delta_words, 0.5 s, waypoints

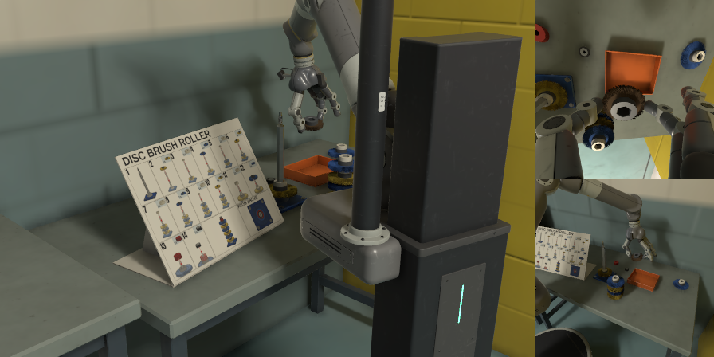R 131 453 1805, 14 98 11, 66 -17 73, 68, tips 0 -48 176, 30 100 175, 0 43 178, -30 94 176. Base. Camera 651, 0 34 94, 100 0 0

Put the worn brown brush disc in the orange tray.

R right 29 down 107 away 60 tipaway 5 cw 1 tipright 2 close 15t500516497i500500500m500475494r500500500 B500500500
